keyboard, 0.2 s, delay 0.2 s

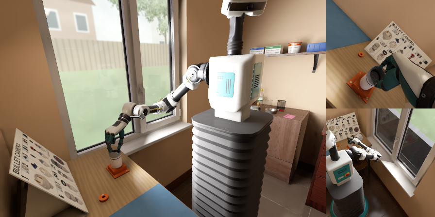R -259 395 682, -15 96 -23, -51 -27 -82, 26, tips 15 19 124, 15 75 125, 6 44 74, -10 40 66, -21 39 60. Base. Camera 520, -1 28 96, 100 5 0

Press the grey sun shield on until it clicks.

> d1 f5
